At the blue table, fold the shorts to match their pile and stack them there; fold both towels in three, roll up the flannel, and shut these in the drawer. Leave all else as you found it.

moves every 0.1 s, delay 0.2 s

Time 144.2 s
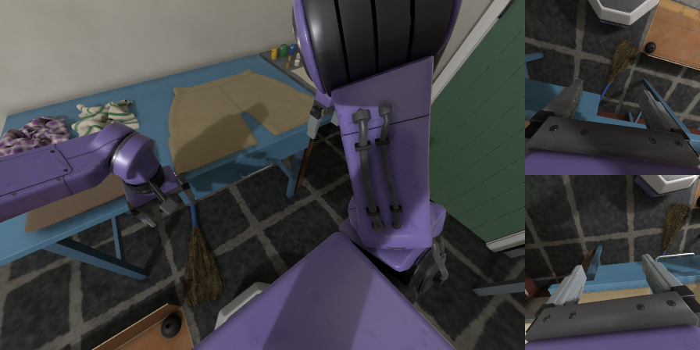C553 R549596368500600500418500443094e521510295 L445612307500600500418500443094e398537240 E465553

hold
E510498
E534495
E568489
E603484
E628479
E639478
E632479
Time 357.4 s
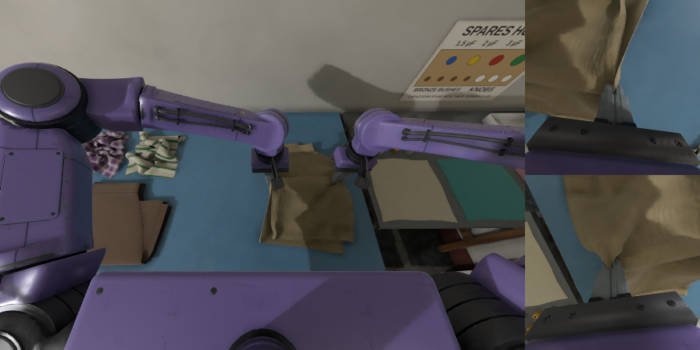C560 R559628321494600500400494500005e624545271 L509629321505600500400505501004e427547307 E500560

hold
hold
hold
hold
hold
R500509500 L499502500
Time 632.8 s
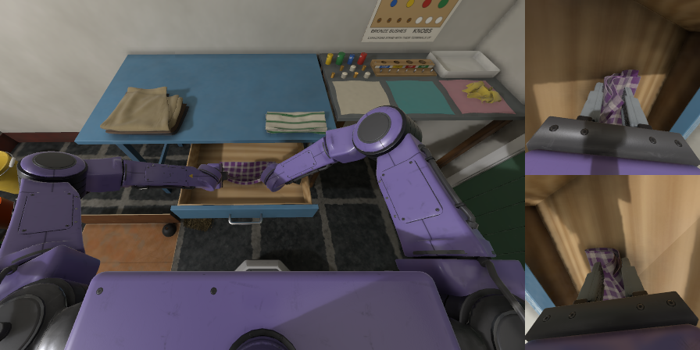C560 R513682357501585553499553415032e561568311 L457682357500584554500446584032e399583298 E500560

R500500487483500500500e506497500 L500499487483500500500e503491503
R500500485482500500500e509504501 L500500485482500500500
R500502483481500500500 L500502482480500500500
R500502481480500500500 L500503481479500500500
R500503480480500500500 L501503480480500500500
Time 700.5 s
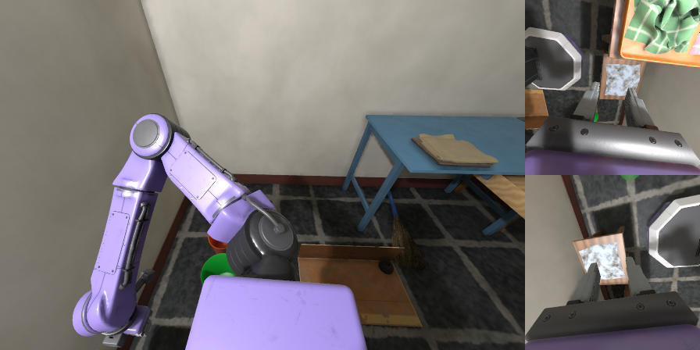C542 R418659278482598501598518494044e450553337 L416635186483599501402483508044e454553111 E414542

R512449516e544485525
R512452516e543488522
R509466511e531493514
Re516496507
hold
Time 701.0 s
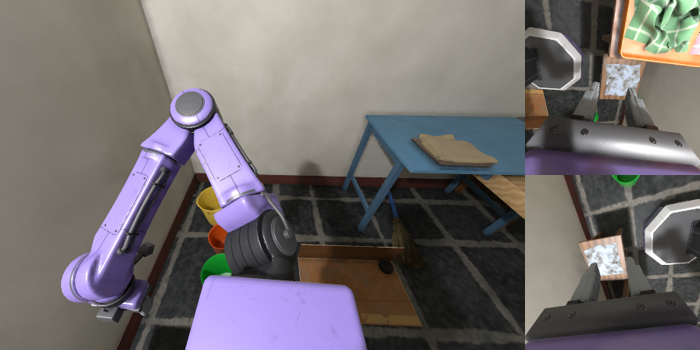C542 R423638284482598501598518493044e468545348 L416635186483599501402483508044e454553111 E414542

R499499500
hold
E501500
E514499
E538497
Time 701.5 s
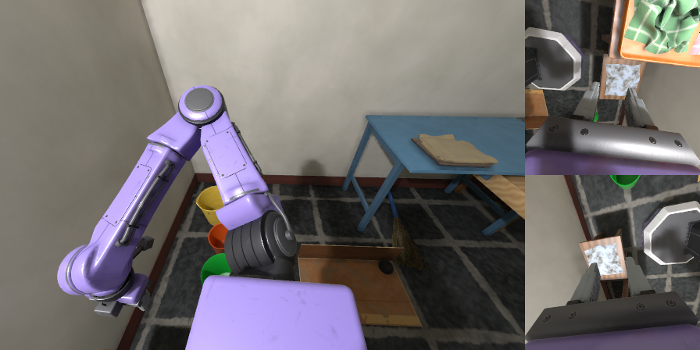C542 R424635285483599501598517493044e472544350 L416635186483599501402483508044e454553111 E414542

E570495
R500500500 E603493
E632491
E654489
E667488
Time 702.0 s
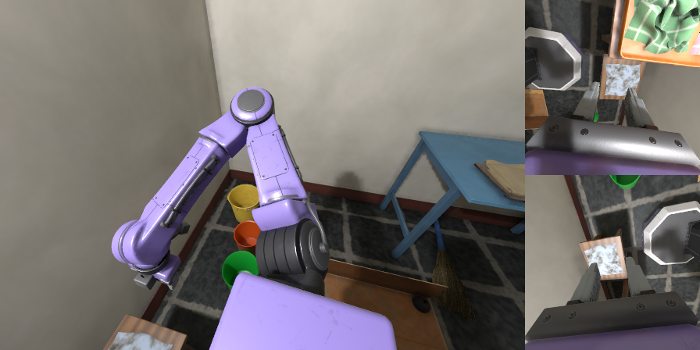C541 R442636304484599506593517467044e505544353 L408636211484599505408483534044e424553129 E430541

E670488
E663489
E647490
E623491
E591493
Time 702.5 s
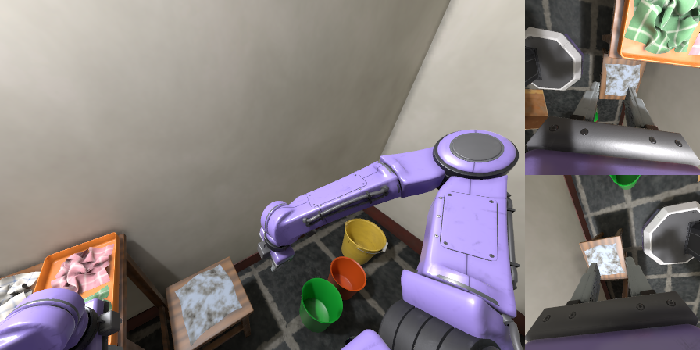C538 R508637324492599515546517413044e588545317 L420637279492599515455483588044e376554208 E473538

E556496
hold
hold
hold
hold
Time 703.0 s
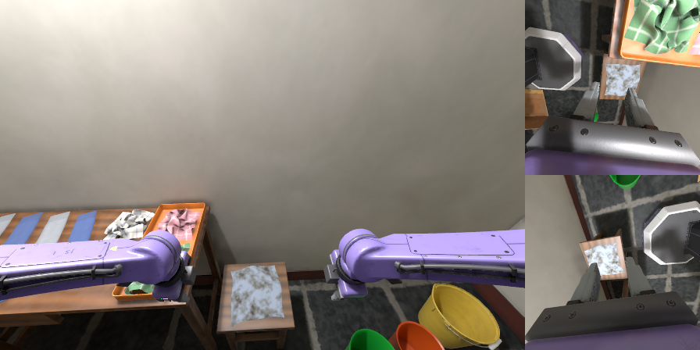C536 R550637311500599517502517401044e619546269 L451637310499599517499483599044e380555266 E499536

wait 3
B500500503
B500500509
B500500518
B500500525
B500500532
R499500500 L499500500 B500500539
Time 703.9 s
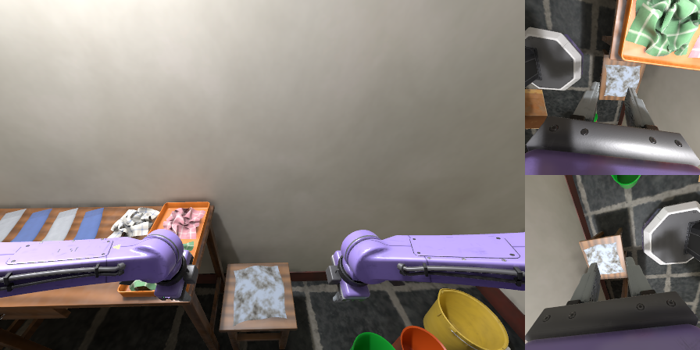C536 R551637310500599517500517401044e619546268 L452637311499599517501483599044e380555268 E500536

B500500546
R499500500 L499500499 B500500552
B500500558
B500500564
B500500569
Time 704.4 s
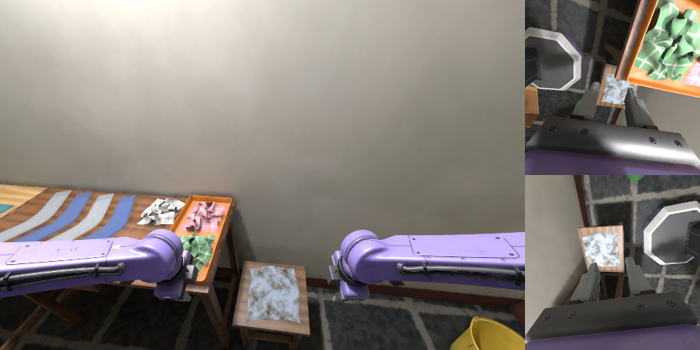C536 R551637310500599517500517401044e619546268 L451637311499599517501483599044e380555268 E500536

B500500574
B500500578
R499500500 B500500582
L499500500 B500500585
B500500588
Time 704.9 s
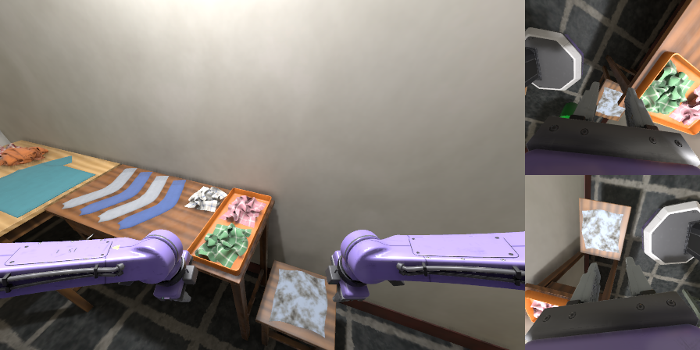C536 R551637310500599517500517401044e619546268 L451637311499599517501483599044e380555267 E500536

B500500590
R500499500 B500500592
B500500593
B500500594
R500500500 B500500594
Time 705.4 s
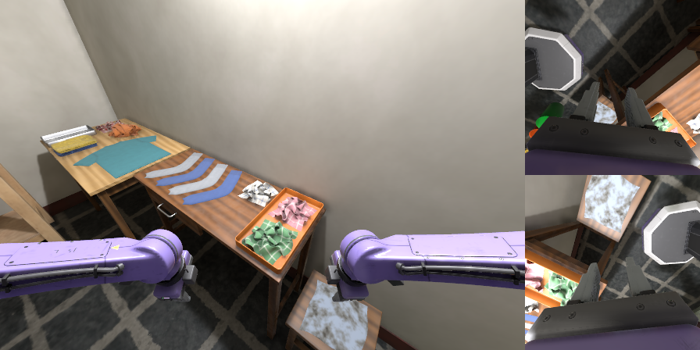C536 R551637311500599517500517401044e619546268 L451637311500599517501483599044e380555267 E500536

B500500593
B500500591
B500500589
B500500587
B500500584
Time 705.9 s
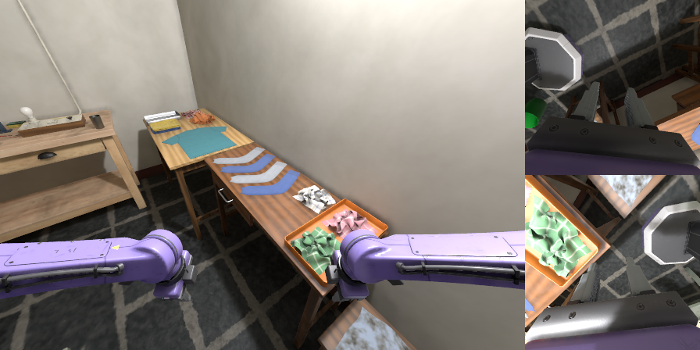C536 R551637311500599517500517401044e619546268 L451637311500599517501483599044e380555267 E500536

B499500580
B499500576
B500500571
B501500566
R501500500 B500500560
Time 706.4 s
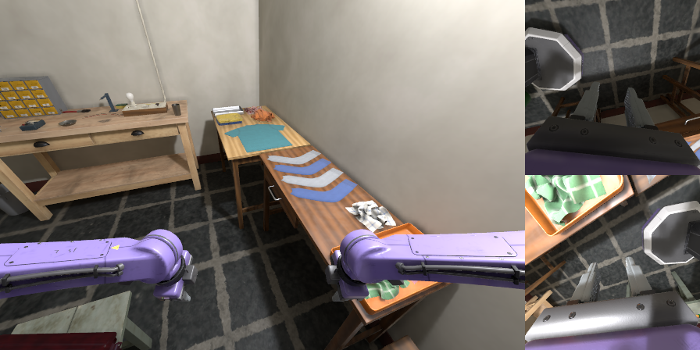C536 R551637311500599517500517401044e617546271 L451637311500599517501483599044e379555264 E500536

B500500554
B500500548
L501499499 B500500542
B500500535
B500500528
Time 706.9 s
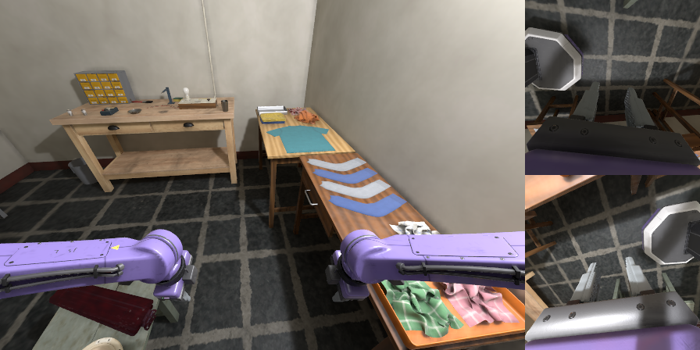C536 R551637311500599517500517401044e619546268 L451637311500599517501483599044e380555267 E500536

B500500520
R501500499 L501500501 B500500513
hold
B503500501
L501500500 B509500499
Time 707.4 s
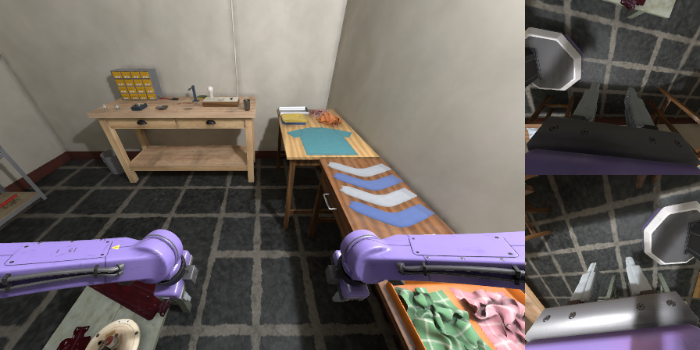C536 R551637311500599517500517401044e619546268 L451637311500599517501483599044e380555267 E500536

B517500499
B524500499
R500501503 B531500500
B537500500
B544500500
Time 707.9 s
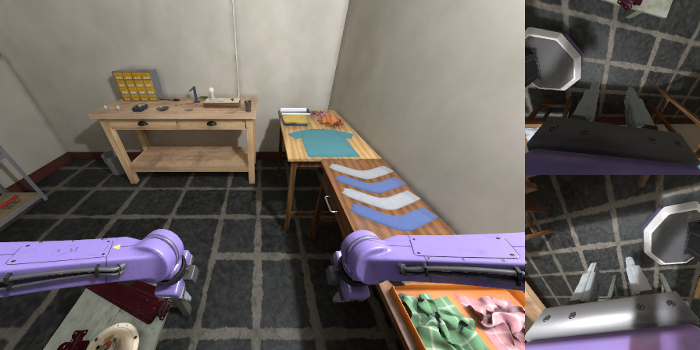C536 R551637311500598517500517402044e619546268 L452637311499599517501483599044e380555268 E500536

B549500500
B555500500
B560500500
B565500500
B569500500
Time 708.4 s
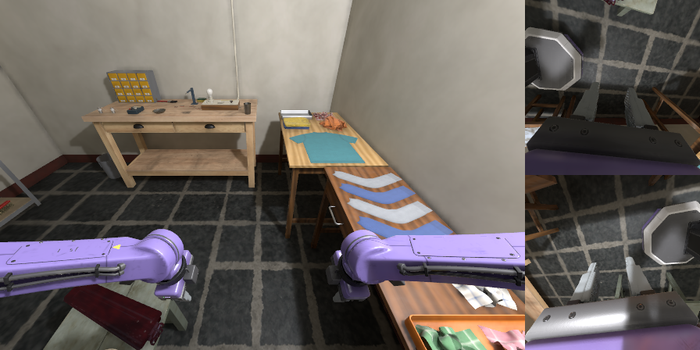C536 R551637311500599517500517401044e619546268 L452637311499599517501483599044e380555268 E500536

B573500500
B576500500
B578500500
B579500500
B580500500
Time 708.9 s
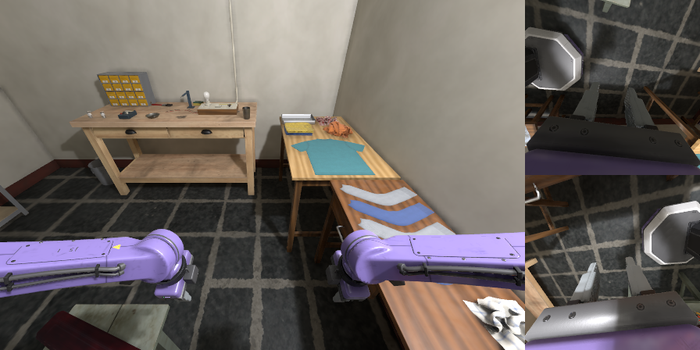C536 R551637311500599517500517401044e619546268 L452637311499599517501483599044e380555268 E500536

B580500500
B580500500
B579500500
B578500500
B575500500
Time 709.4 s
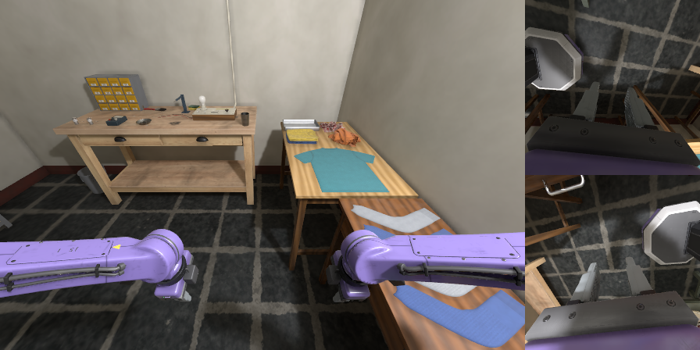C536 R551637310500599517500517401044e619546268 L452637311499599517501483599044e380555268 E500536

B572500500
B569500500
B565500500
B560500500
B555500500
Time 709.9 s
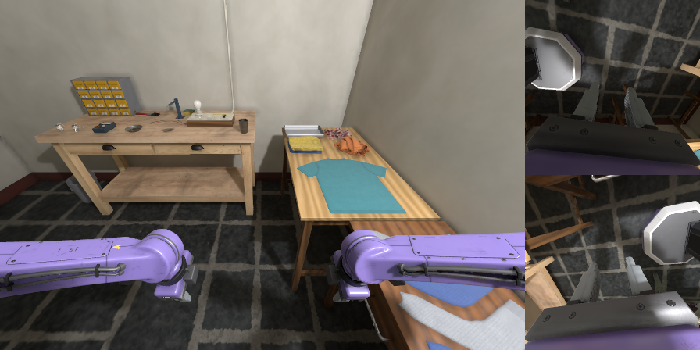C536 R551637310500599517500517401044e619546267 L452637311499599517501483599044e380555267 E500536

B549500500
B543500500
B537500500
B530500500
B523500500
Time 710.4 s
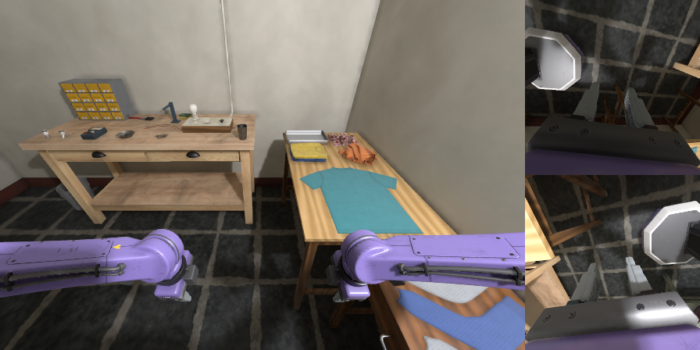C536 R551637310500599517500517401044e619546267 L452637311499599517501483599044e380555267 E500536

B516500500
B509500500
B504500502
B505500506
B511500514
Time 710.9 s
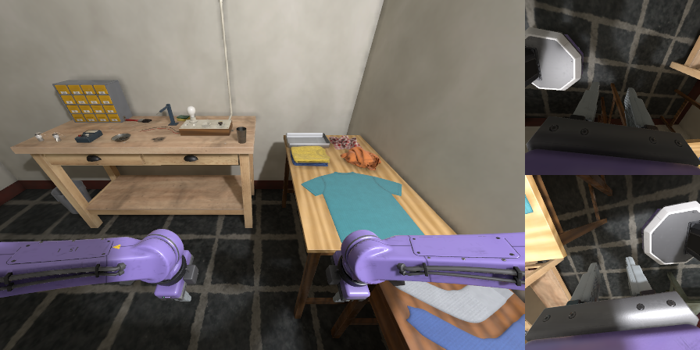C536 R551637310500599517500517401044e619546267 L452637311499599517501483599044e380555267 E500536

B518500522
B524501529
L499501502 B530501536
R499500501 B536501543
B542502548
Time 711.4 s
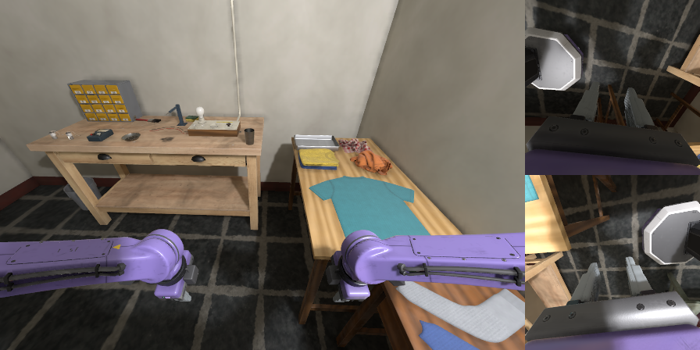C536 R551637311500599517500517401044e619546268 L452637311499599517501483599044e380555268 E500536

B547502556
R499501502 L499501502 B552503562
B556504567
B560504573
L498501500 B564505575
